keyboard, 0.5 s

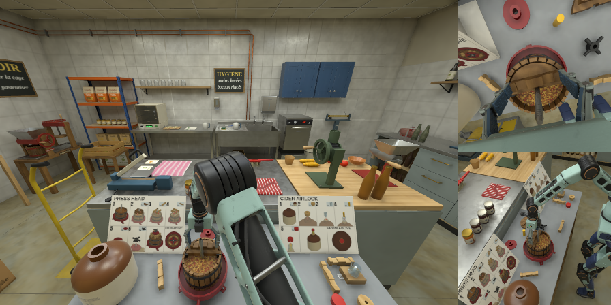R -118 646 489, 0 100 -1, 100 0 -1, 111. Base. Camera 817, 0 37 93, 100 0 0

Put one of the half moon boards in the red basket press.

> f6 x13
